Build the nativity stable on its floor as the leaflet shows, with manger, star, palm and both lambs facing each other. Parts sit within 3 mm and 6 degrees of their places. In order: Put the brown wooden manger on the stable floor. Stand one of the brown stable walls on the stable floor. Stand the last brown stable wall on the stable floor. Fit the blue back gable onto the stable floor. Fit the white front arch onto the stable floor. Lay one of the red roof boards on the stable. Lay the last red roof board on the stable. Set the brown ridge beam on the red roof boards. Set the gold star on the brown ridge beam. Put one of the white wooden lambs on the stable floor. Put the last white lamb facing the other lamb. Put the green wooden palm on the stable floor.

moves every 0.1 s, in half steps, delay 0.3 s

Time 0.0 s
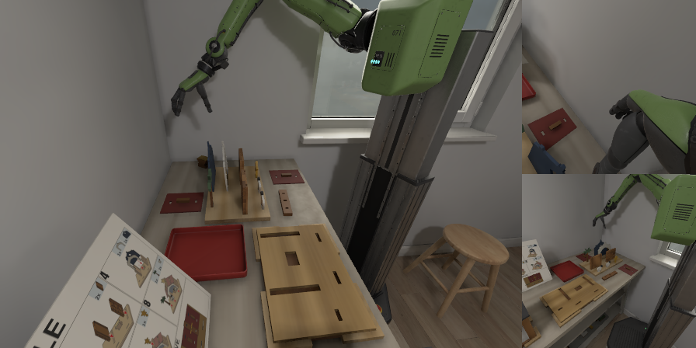C529 R441556462500600500411500454096t515488623i521606624m504606625r487607622e506453496

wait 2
Ri501500500r500489501
Ri502500500m501500500r500458494
Ri502500500m502500500r502437467
Rm502500500r503451448
Rr502480459
Rr501497481
Rr500499493
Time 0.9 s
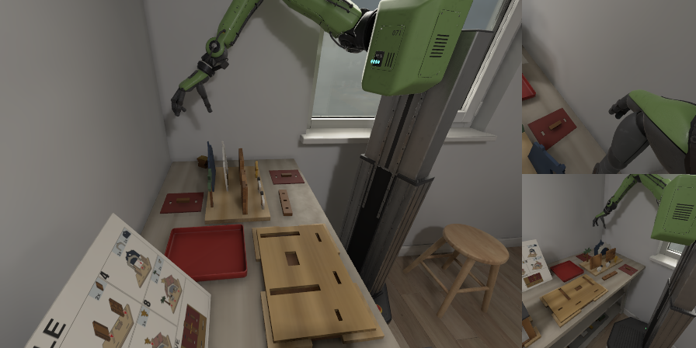C529 R441556462500600500411500454096t515488623i523605624m505606625r489549601e506453496

Rr500500495
Rr500501496 B500500504
B500500514
B500500528
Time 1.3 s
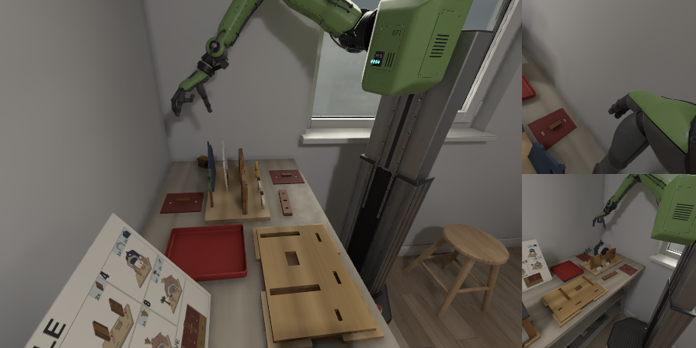C529 R441556462500600500411500454096t515488623i523606624m506606625r490539569e506453496

R499500494 B500500542
B500500554
B500500563
R501500496 B500500570
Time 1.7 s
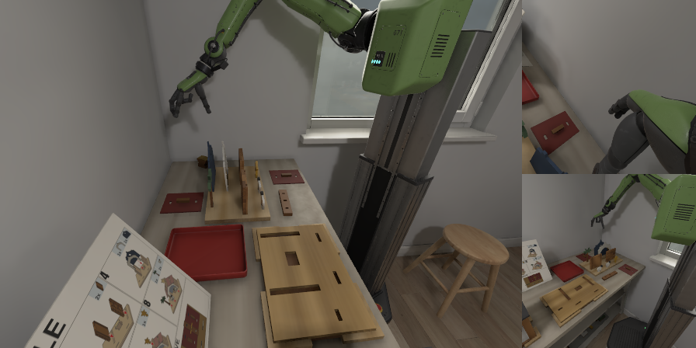C529 R441555453500600500414500449096t515488623i523606624m506606625r490540566e503453487

B500500573
B500500574
B500500574
B500500570
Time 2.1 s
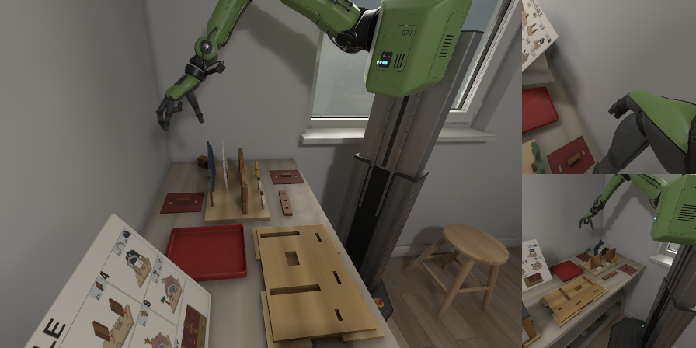C529 R444555418500600500425500433096t515488623i523606624m506606625r490540566e498453463

B500500562
B500500553
R500498503 B500500542
R499498504 B500500528
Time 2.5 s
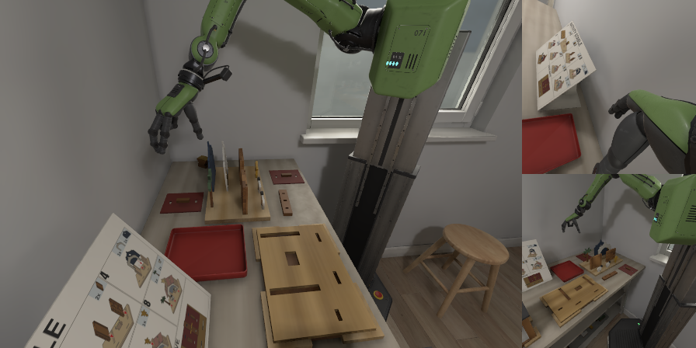C529 R455556381500600500442500419096t515488623i523606624m506606625r490540566e497453438

B500500514
R498500506
hold
hold
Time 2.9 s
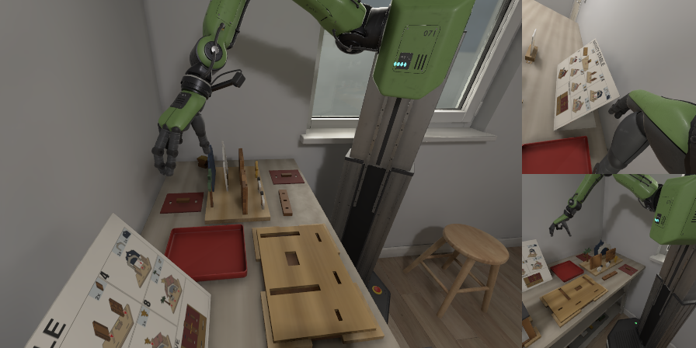C529 R463556363500600500451500413096t515488623i523606624m506606625r490540566e499453427

hold
hold
R479502529490512500500t500505501i500492501m500495500
R456504560482522500500t500512501i500485501m500488500
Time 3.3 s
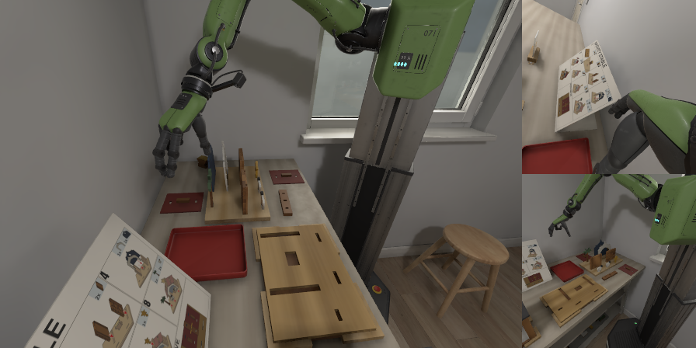C529 R463556364500600500451500413096t515488623i523606624m506606625r490540566e499453427

R449504575476526501500t500512501i500486500m500488500
R454506573477528502500t500513500i501489500m500488500
R463508568477528502500t500512500i501488500m500488500
R471508561479528504500t500513500i500488500m500488500
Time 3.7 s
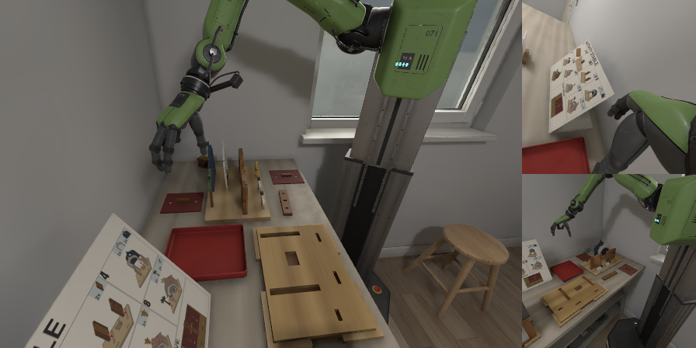C529 R457556371499600491442492419084t515497624i523593626m506598625r490540566e493457442

R475506557479528504500t500511500i500495500m500488500
R476506558479528504500t500504500i500496500m500495500
R479508555481530505500t500503500m500496500
R484508551481530505500t500501500i500498500
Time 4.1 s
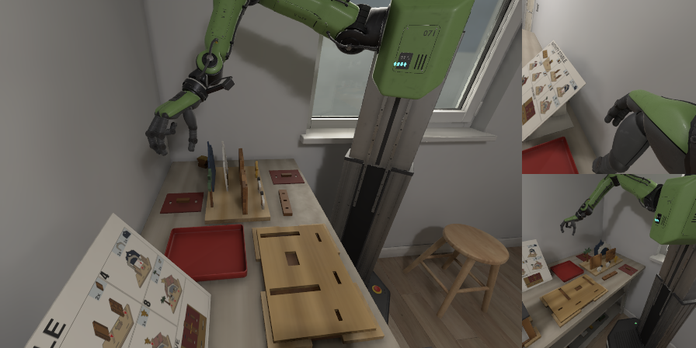C529 R449557385494597475427478435054t515512624i524579625m506583625r490540566e489466464

R489506542481530505500t500509499i499495500m500494499r500500498
R491504536482530506500t500502500i500498500m500498500r500499500
R492502532483530505500i500501500m500501500r500500501
R493502528482530503500r500500501
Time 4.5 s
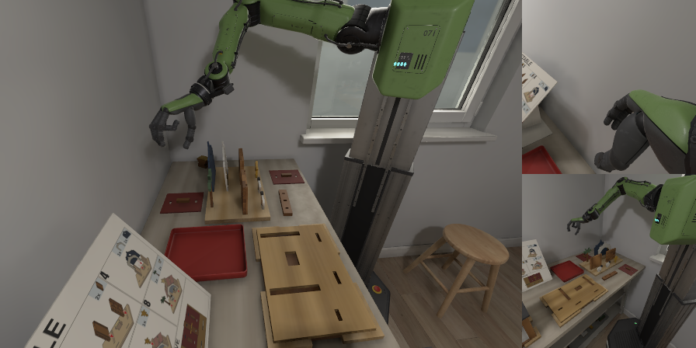C529 R444559396484591463416467457045t515516624i524576625m506577625r490540566e491481483

R492502522483530502500m500501500e528594541
R493502518484532500500t500499500e527590524
R493500512484534500500e528592513
R491498508486534499500e527592501
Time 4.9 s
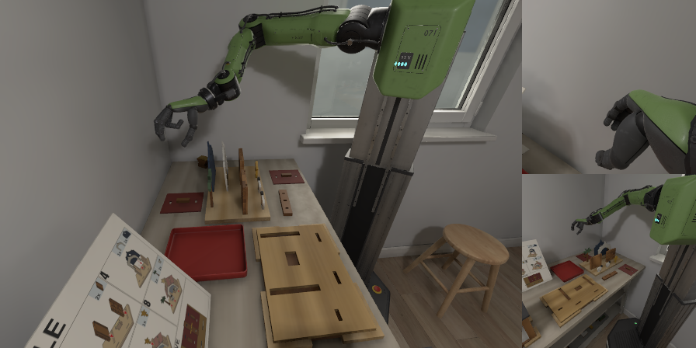C529 R442559403472585456410461482043t515518624i524576625m506576625r490540566e496500494

R488496506487532497500
R487494503488532496500
R486494501488532493500
R484494500486532491500
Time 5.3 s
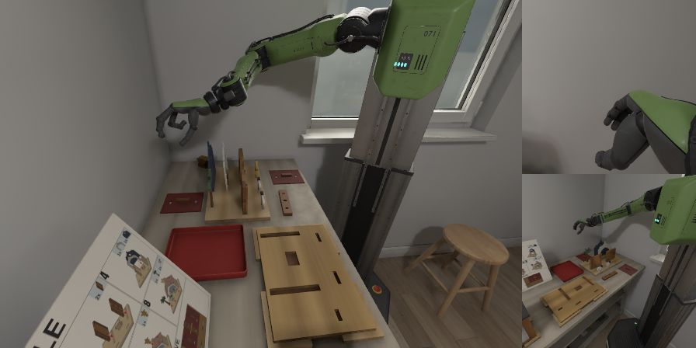C529 R440559406462581455408461509044t515517624i524576625m506576625r490540566e501518495

R484492500488532490500
R484492500489532488500
R483492502489532488500
R483494502487530487500
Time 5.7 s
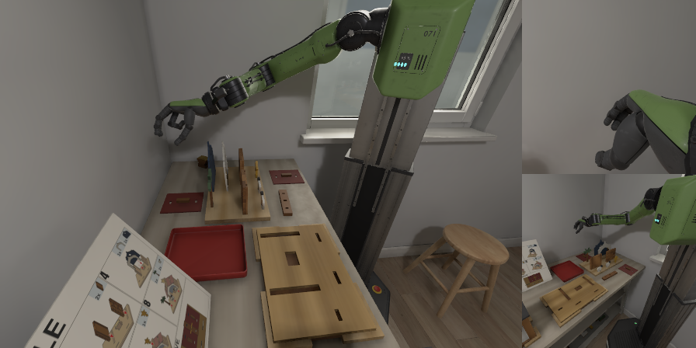C529 R436558406456579458411469534044t515517624i524576625m506576625r490540566e505533487

R485494503487530487500
R485492503489530486500
R485492503489530486500
R486494504490530484500
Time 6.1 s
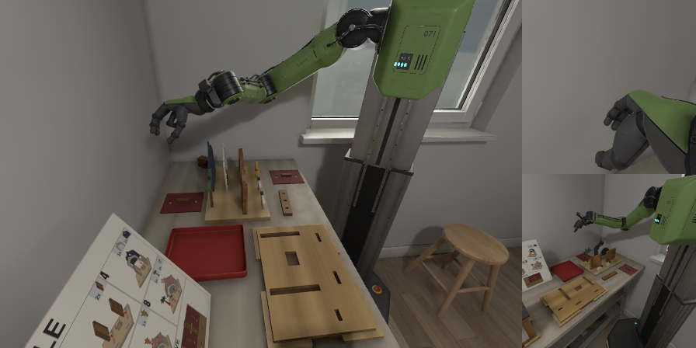C529 R433557406454580461419481556044t515517624i524576625m506576625r490540566e505539476

R488494506490530484500
R487492507489532486500
R487492510490532487500
R490492510492528488500
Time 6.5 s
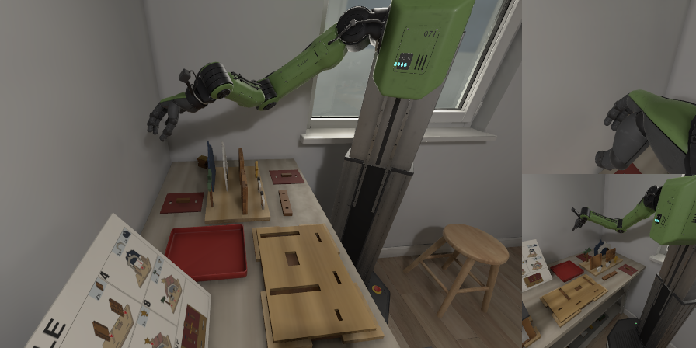C529 R430556406455582465433495574044t515517624i524576625m506576625r490540566e504541464

R495496506495518491500
hold
hold
hold
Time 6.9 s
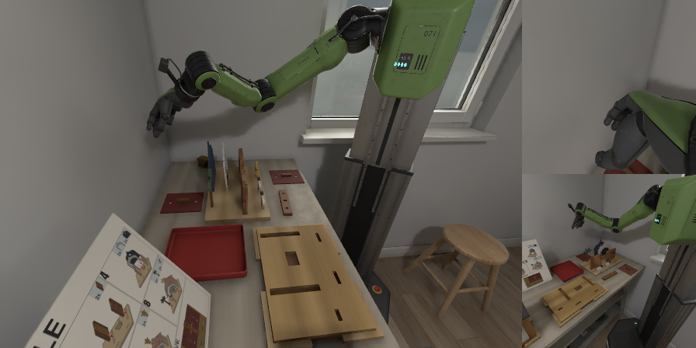C529 R427555408456584469451507587044t515517624i524576625m506576625r490540566e502539457

hold
R500498500 B500500499
B500500490
B500500473
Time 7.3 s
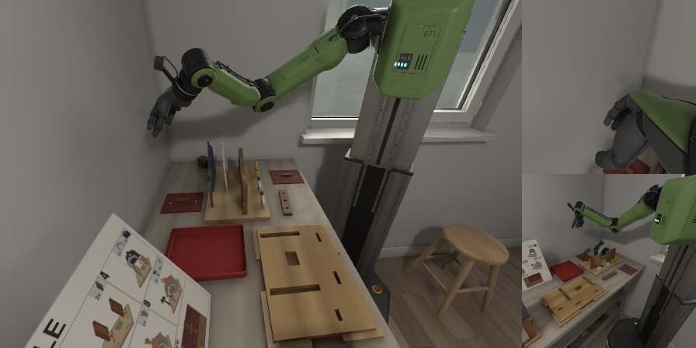C529 R427555408456584469452507588044t515517624i524576625m506576625r490540566e502539457

R499500504 B500500455
B500500444
R501500506500500500500 B500500440
B500500443
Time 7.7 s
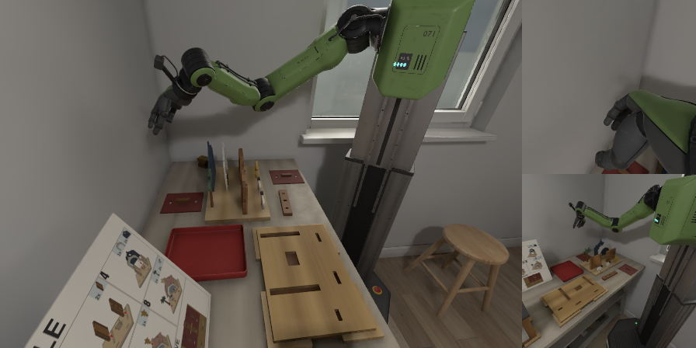C529 R425555418455584472457507590044t515517624i524576625m506576625r490540566e503539465

B500500453
B500500469
R501500496 B500500487
R499500494
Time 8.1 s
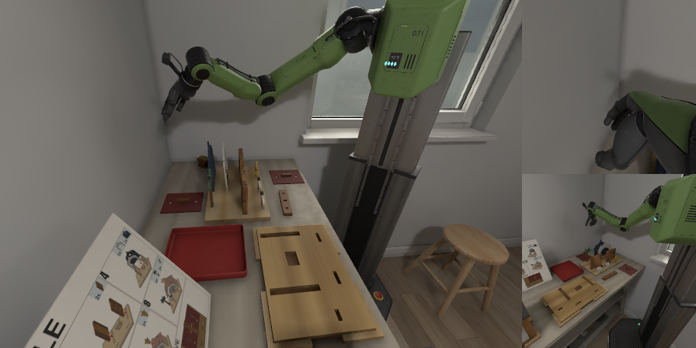C529 R423555452450584480473507596044t515517624i524576625m506576625r490540566e507539484

hold
hold
hold
hold
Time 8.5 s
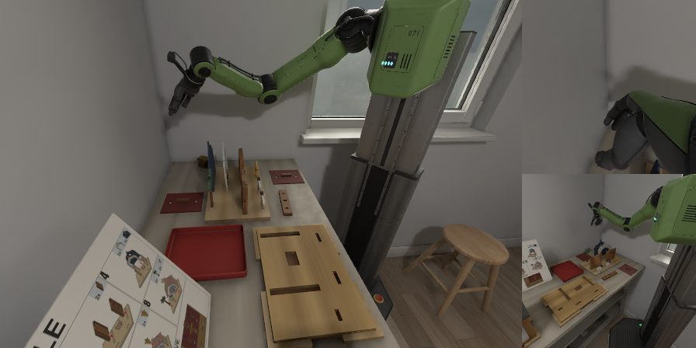C529 R423555459450584482476507597044t515517624i524576625m506576625r490540566e508539486

R500528526501510493500
R499556548503522487500
R503568557503526484500
R508566553502528481500
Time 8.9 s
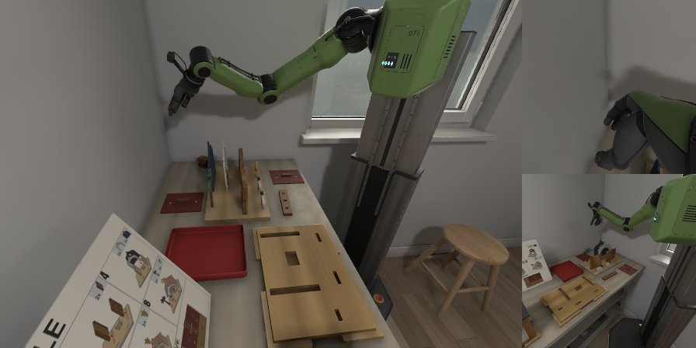C529 R423555459450585482477507597044t515517624i524576625m506576625r490540566e508539486

R514562550502528481500
R516558544502528481500
R516554541501526480500
R513550541499526479500
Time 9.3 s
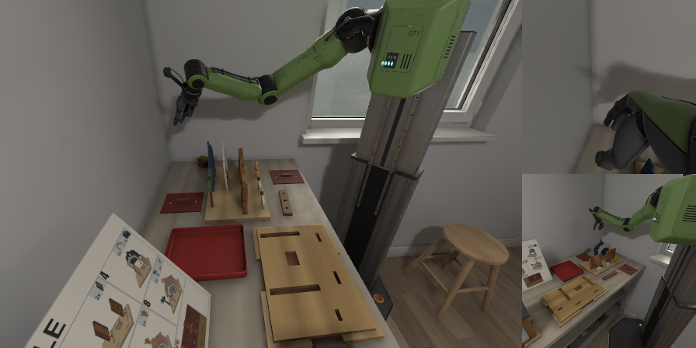C529 R424570471459591493498507600044t515517624i524576625m506576625r490540566e508540485

R512546546499526479500
R514544550500526482500
R518542554500526482500
R523538555498526480500
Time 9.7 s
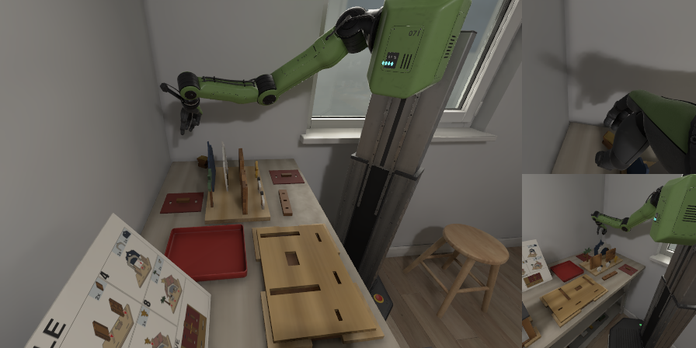C529 R427582481473596500519505598044t515517624i524576625m506576625r490540566e505537480

R526532547498522483500
R525526539499518486500
R523518529499512489500
R518512522499508492500
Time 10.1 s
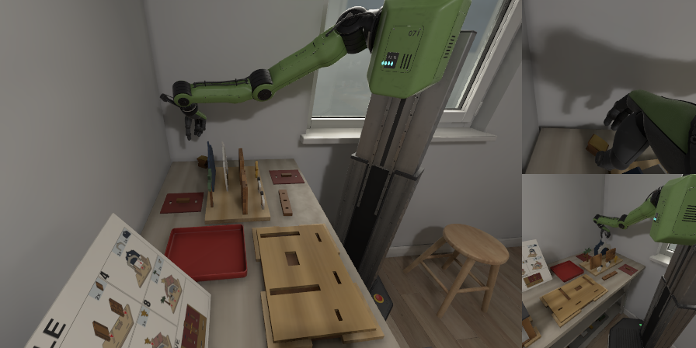C529 R432591492487599503538502593044t515517624i524576625m506576625r490540566e501532477

R511506512
R505502504500502500500
hold
hold
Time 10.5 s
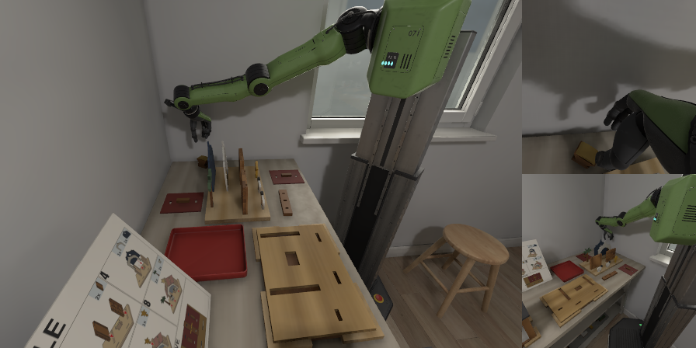C529 R436595498495600502546500589044t515517624i524576625m506576625r490540566e499529476

R501500498500500500500
R501508498e500510500
R501522498e500522500
R500536500e500536500
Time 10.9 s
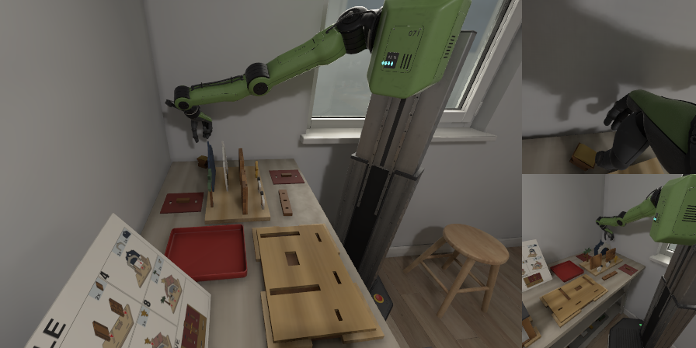C529 R437595498495600503546500589044t515517624i524576625m506576625r490540566e499529476

R498548499e500544500
R498556499e500546497
R500552500e501546498
R500546500e500544500
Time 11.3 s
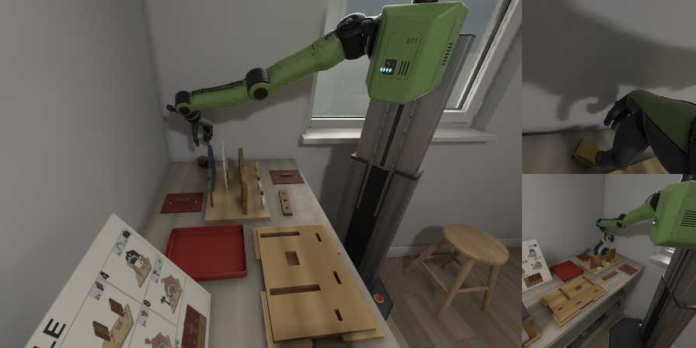C529 R437603498495600503546500589044t515517624i524576625m506576625r490540566e499536476

R500542500e500544500
R500542500e500544500
R499544502e500544500
R499542502e502544501
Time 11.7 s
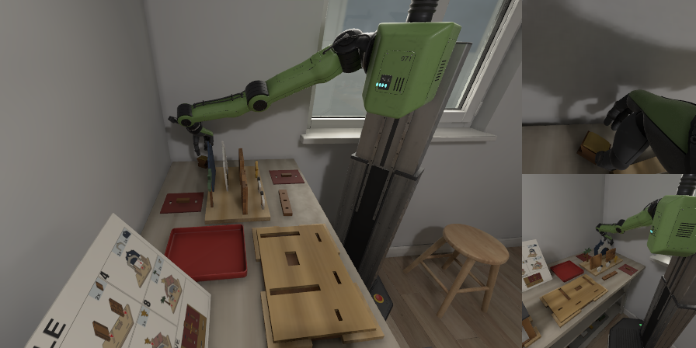C529 R437613498495600502546500589044t515517624i524576625m506576625r490540566e499546475

R498532499e500542503
R500516497e500526503
hold
hold
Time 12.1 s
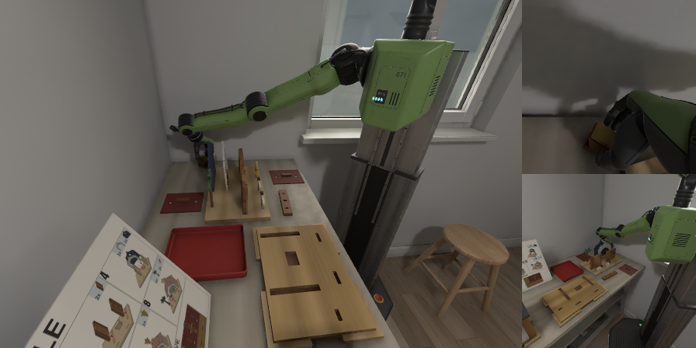C529 R437622498495600503546500589044t515517624i524576625m506576625r490540566e499556476

hold
hold
Rt500501500i500499500m500499500
Rt500505500i500495500m500495500
